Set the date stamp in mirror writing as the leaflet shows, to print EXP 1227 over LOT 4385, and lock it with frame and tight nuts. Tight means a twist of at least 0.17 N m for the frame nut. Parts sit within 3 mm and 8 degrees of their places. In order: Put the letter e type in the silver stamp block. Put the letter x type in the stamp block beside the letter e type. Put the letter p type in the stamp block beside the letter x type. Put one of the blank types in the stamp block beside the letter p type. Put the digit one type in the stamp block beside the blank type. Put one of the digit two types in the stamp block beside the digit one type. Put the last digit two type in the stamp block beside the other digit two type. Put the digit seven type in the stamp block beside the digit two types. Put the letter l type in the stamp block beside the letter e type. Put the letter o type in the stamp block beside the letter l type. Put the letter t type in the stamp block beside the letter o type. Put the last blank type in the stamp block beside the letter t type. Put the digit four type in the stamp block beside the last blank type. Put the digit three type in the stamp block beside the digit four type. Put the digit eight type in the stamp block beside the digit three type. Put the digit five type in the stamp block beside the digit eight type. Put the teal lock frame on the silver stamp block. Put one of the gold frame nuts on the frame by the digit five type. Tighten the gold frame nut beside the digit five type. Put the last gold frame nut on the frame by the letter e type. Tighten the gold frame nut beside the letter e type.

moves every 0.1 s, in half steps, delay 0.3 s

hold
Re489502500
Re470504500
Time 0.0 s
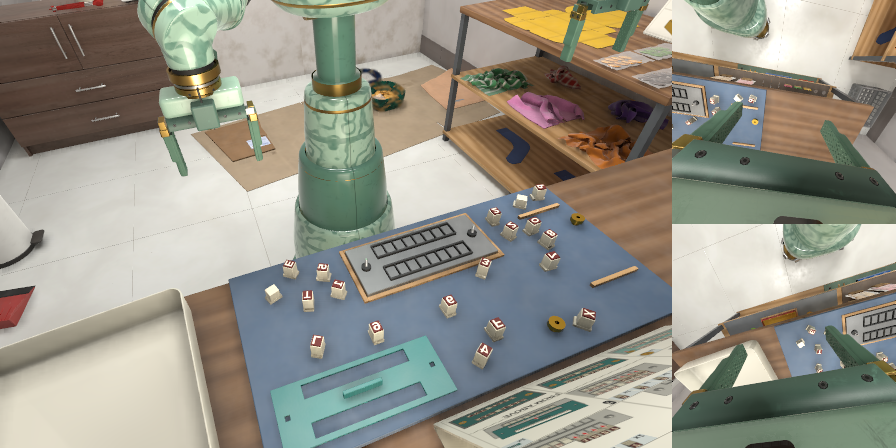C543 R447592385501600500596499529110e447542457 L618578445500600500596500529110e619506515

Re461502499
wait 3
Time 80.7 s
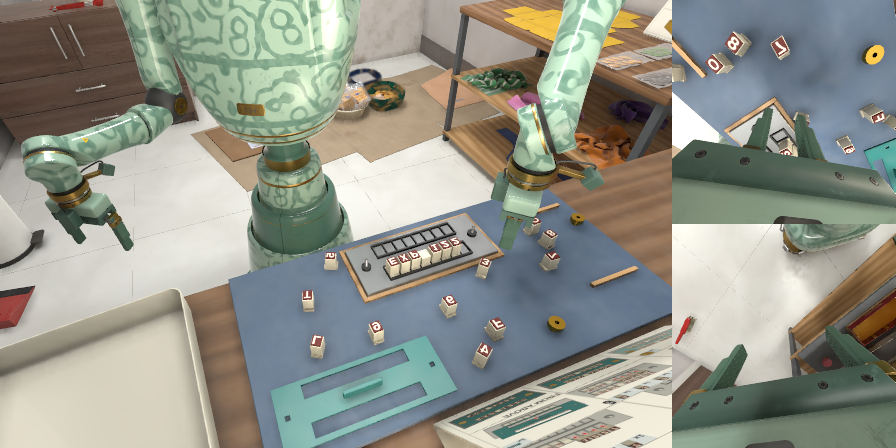C543 R365650399501600500598499478110e394602465 L569629372499600500448500415032e589529424

L548514492497556499500
L527510497499530498500
L510504499499512498500
L502500499
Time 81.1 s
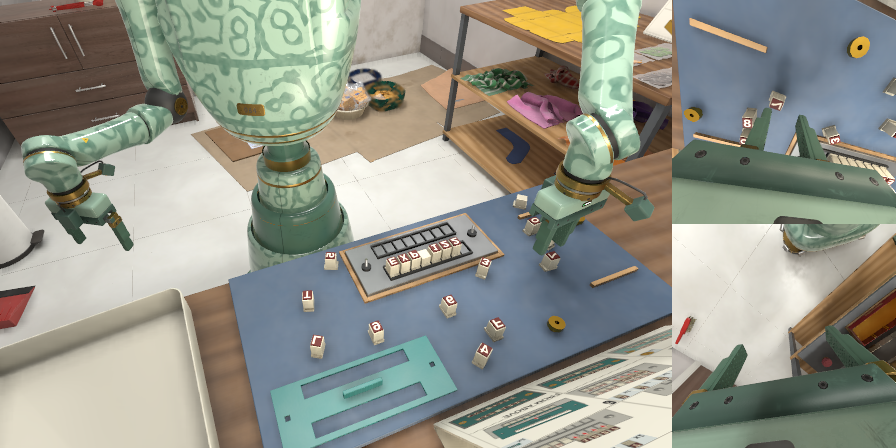C543 R365650399501600500598499478110e394602465 L586632369499600500408499460035e589529423

L500500500500500500500
hold
hold
L500514500
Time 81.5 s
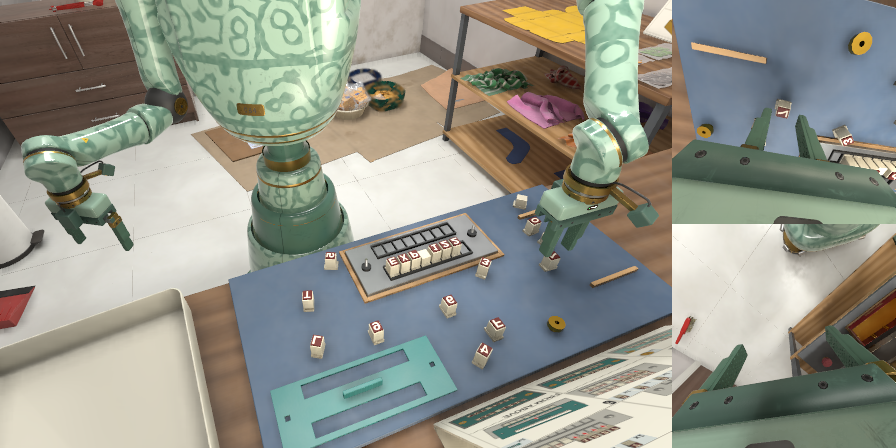C543 R365651399501600500598499478110e394602465 L588633369500600500405500469035e588530423

L502532499
L500538500
L500534500
L498522501
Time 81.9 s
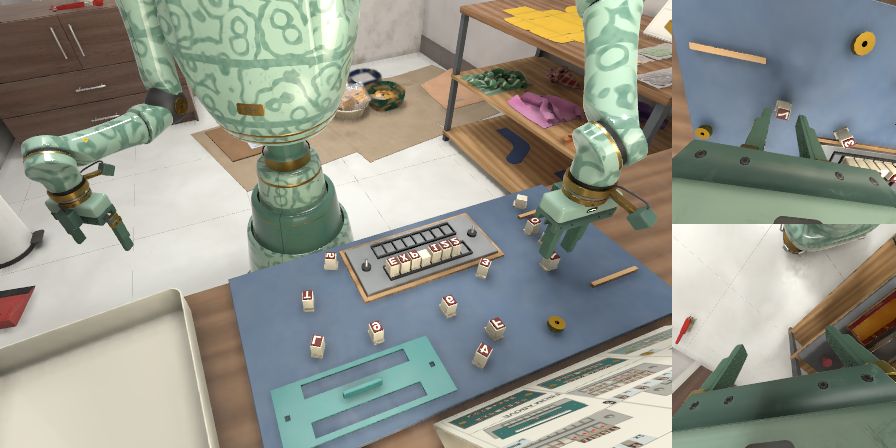C543 R365650399501600500598499478110e394602465 L588635369500600500405499468035e588531422

L500510500500500500477
hold
hold
hold
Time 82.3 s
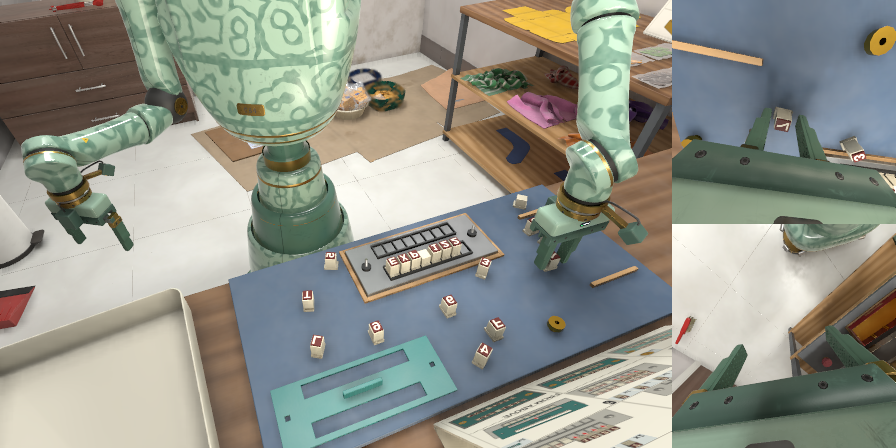C543 R365650399501600500598499478110e394602465 L588641369499600500405499468034e587535420

L500496500
L500486500500500500492
L500472500
L500458500
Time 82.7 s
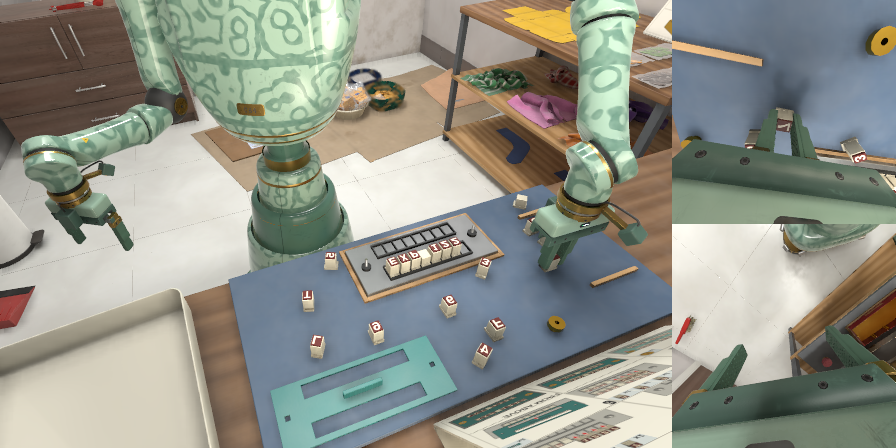C543 R365651399501600500598499478110e394602465 L588641369499600500405500469019e587536419

L498448501500498500500
L489458504500488500500
L477472508500472500500
L458480513500446500500
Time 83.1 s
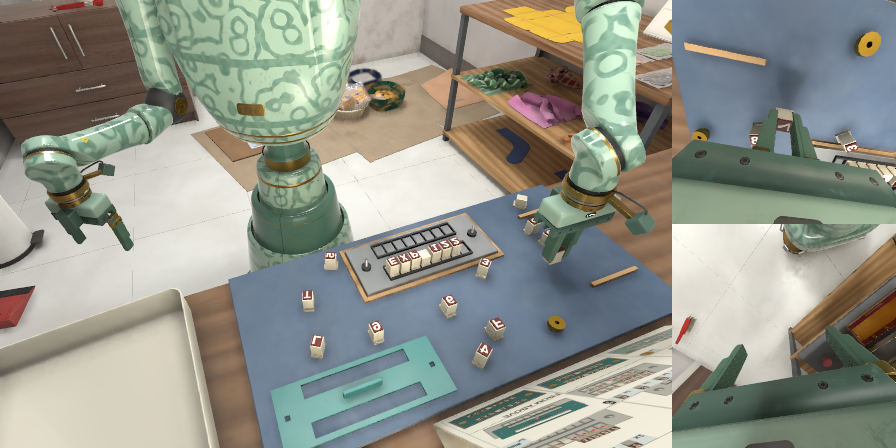C543 R365650399501600500598499478110e394602465 L588635368500600500405500468019e588532421

L436482518500422500500
L427486521500410500500
L423488523501404502500
L423492523501402502500
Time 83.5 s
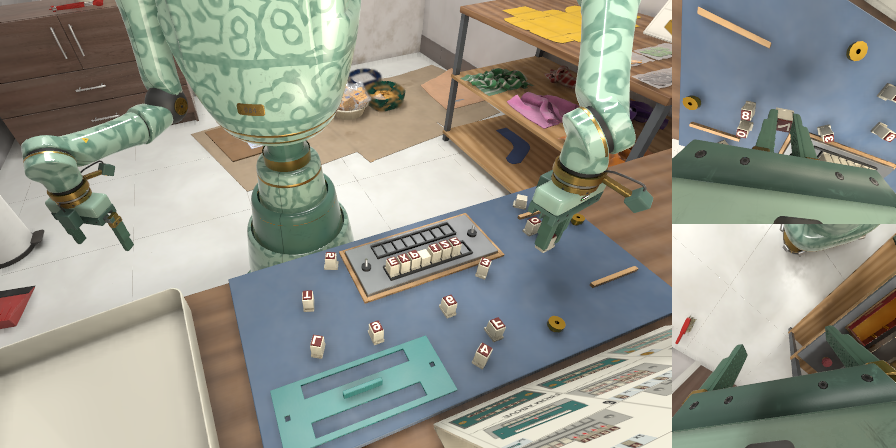C543 R365651399501600500598499478110e394602465 L581629370500600500418500442019e589528425

L421496523500402500500
L423502523500404500500
L429506521501412502500
L448510516501434502500
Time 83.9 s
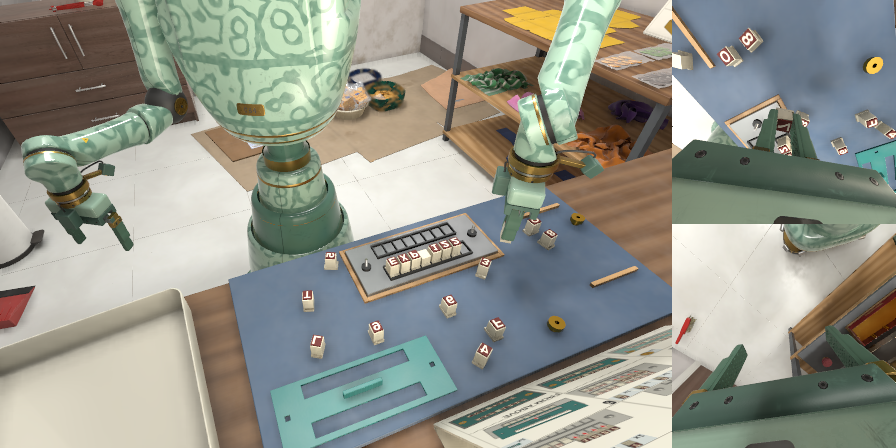C543 R365650399501600500598499478110e394602465 L565627375500600500475500403019e589526426

L467512509500458500500
L483508506501480502500
hold
L501500502500498500500
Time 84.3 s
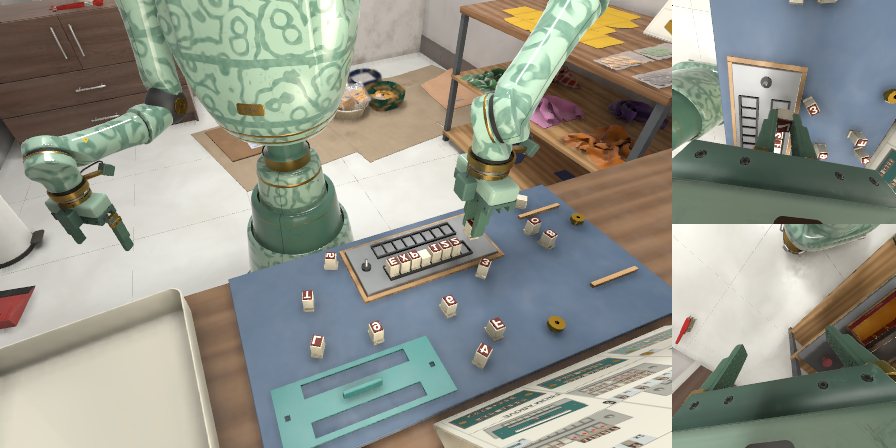C543 R365651399501600500598499478110e394602465 L552628379500600500530500405019e589530423

hold
L500498500
L500500500
L500508500
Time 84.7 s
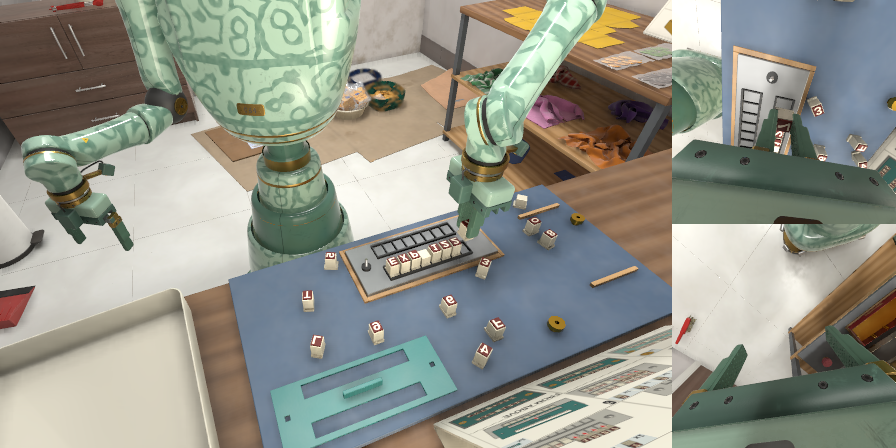C543 R365650399501600500598499478110e394602465 L551629379500600500535500406019e588531422

L500520500
L500528500
L500532500
L500528500
L500520500
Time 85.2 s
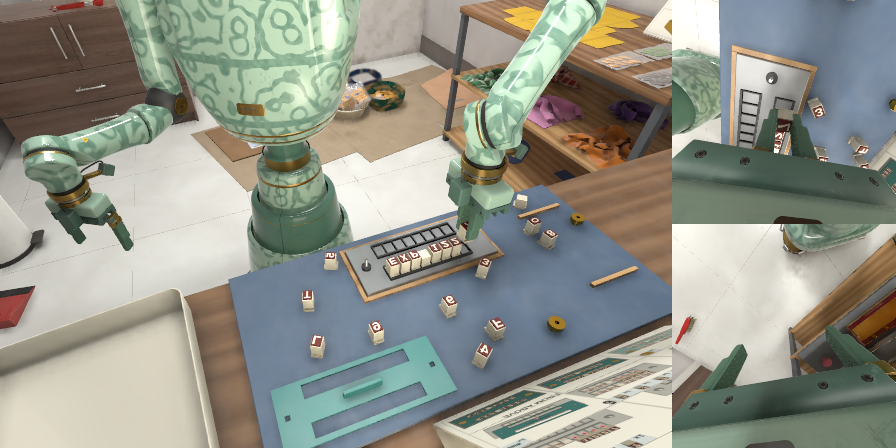C543 R365650399501600500598499478110e394602465 L551631379500600500535500406019e588532422

L501514502
L498508501
L498506501
L497502499
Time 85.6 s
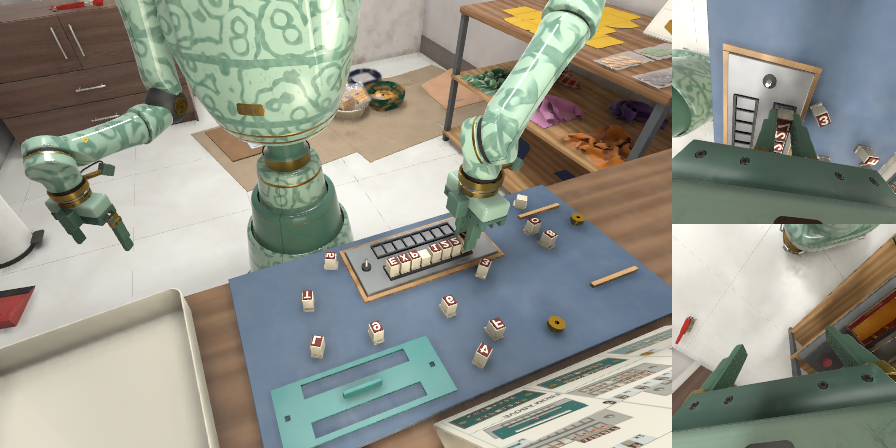C543 R365651399501600500598499478110e394602465 L551637379500600500535500406019e587535420

hold
hold
L497498499500500500510
hold
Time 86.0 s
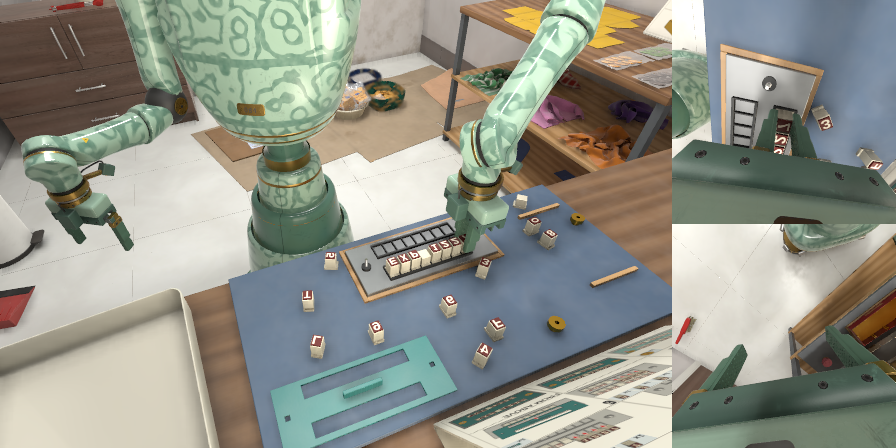C543 R365650399501600500598499478110e394602465 L551638379500600500535500406019e587536420

hold
hold
L501494502
L501484502
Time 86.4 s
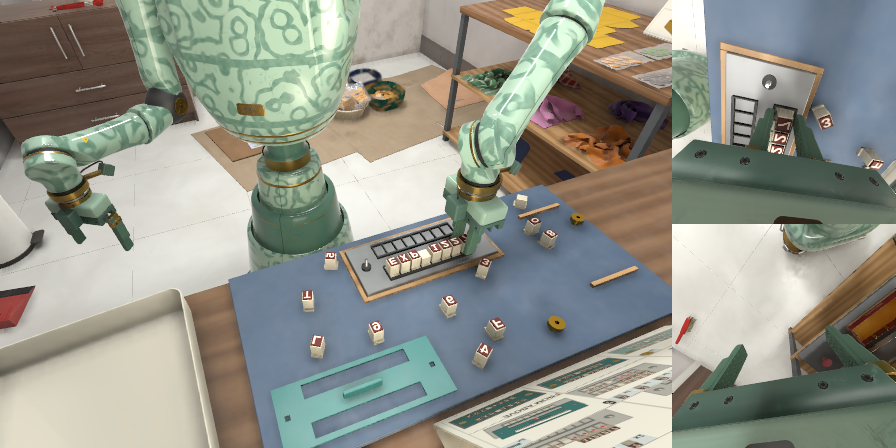C543 R365651399501600500598499478110e394602465 L551638379500600500535500406029e587536419

L500472500
L500464500
L494466496500502500500
L481478488500504500500
L458488470500510500503
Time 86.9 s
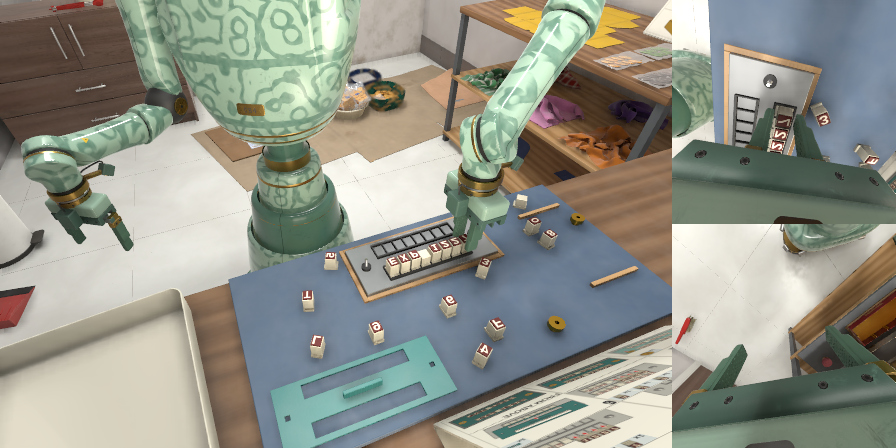C543 R365651399501600500598499478110e394602465 L551635379500600500535500406029e587534420

L430490451501516502500e475538452
L412492436500520500500
L403494430500522500500
L402498433500522500500
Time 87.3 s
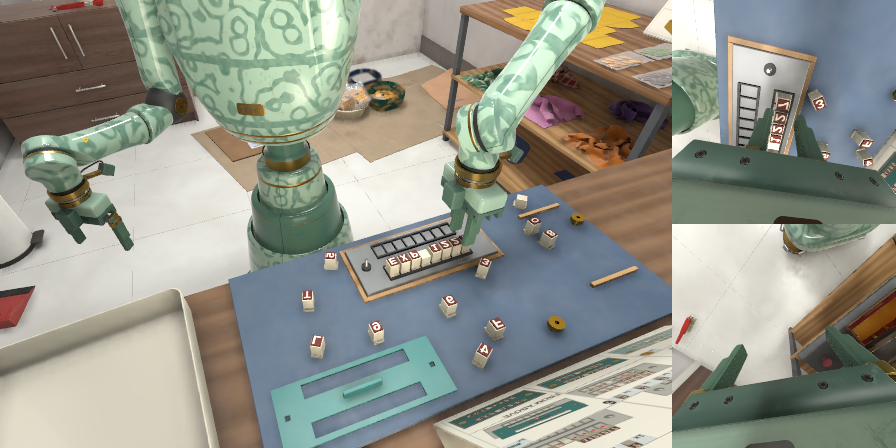C543 R365650399501600500598499478110e394602465 L547630376500600500532500405032e587535419

L402498433500522500500
L401500431498522501500
L401502431498522501500
L401502431497522499500
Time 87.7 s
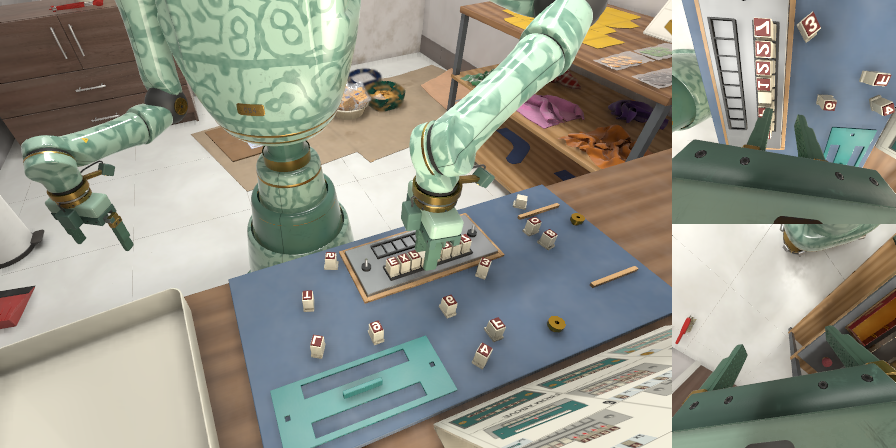C543 R365651399501600500598499478110e394602465 L527629362499600501517501401032e577545404

L402504433499522498500
L402506433500522500500e398510440
L405510434498522501500
L421510445498518501500
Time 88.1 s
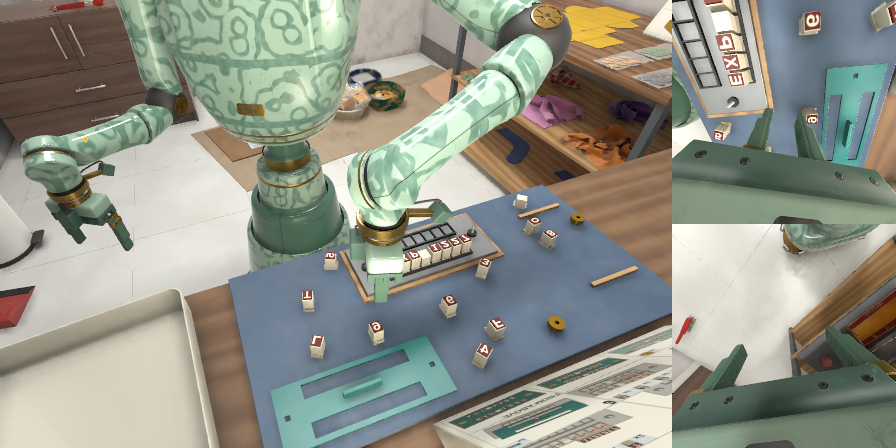C543 R365650399500600500598500478110e394602465 L507630346500600501500501400032e560553389

L447512464498512501500
L474510480498506501500
L491506493
hold
